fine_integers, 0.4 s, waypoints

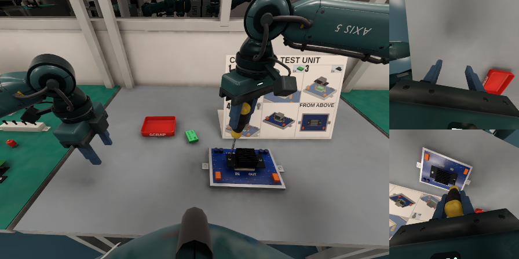R 407 -110 1004, 0 0 -100, -50 86 0, 29. L 384 250 918, 0 -1 -100, 100 -4 0, 56. Base. Head 0 43. Camera 112 0 1249, 73 0 -68, 0 -100 0
40670,-10968,100360,-8208,30320,-51,2883,38373,24984,91849,22609,21694,-47,5604,0,0,0,-2,7505

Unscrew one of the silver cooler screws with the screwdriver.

40726,-10980,101153,-3418,31292,17,0,38439,24955,91847,22612,21693,-48,5604,-23,-28,2,3,7495
